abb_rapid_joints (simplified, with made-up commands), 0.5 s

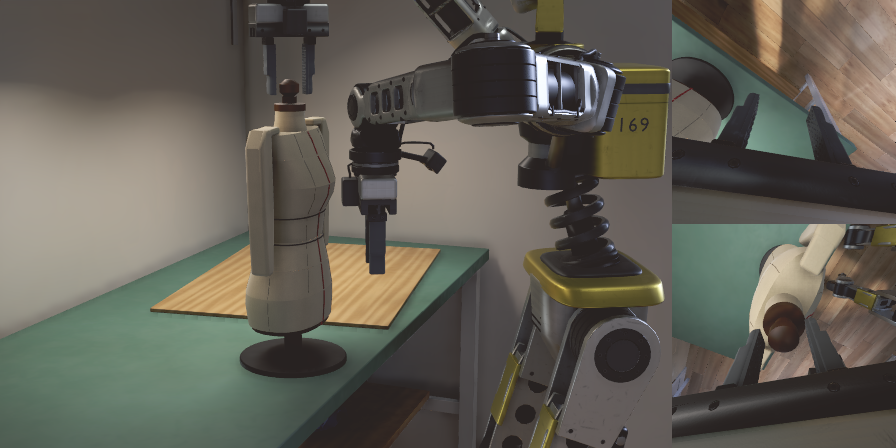R joints 140 0 -124 72 -32 84 126, 434 14 430, 0 0 -100, -96 -28 0, 44. L joints 103 59 -107 133 -89 81 -107, 320 200 206, 0 0 -100, 0 100 0, 52. Torso joints 454. Base. Camera 428 1486 524, -4 -98 -20, -100 4 0
T_ROB_R: MoveAbsJ [140.3,0.3,-124.1,71.8,-32.2,84.3,126.0], v10, fine, tool0;
T_ROB_R: g_MoveTo 44.4;
T_ROB_L: MoveAbsJ [102.9,58.5,-107.2,132.6,-89.1,80.9,-106.7], v10, fine, tool0;
T_ROB_L: g_MoveTo 52.1;
Set_torso [454.2];
Set_base [0.0,0.0,0.0];

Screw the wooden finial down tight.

T_ROB_R: MoveAbsJ [132.9,4.0,-111.9,71.5,-44.1,90.0,67.4], v100, fine, tool0;
T_ROB_L: MoveAbsJ [102.9,58.6,-107.2,132.7,-89.0,80.9,-106.8], v10, fine, tool0;
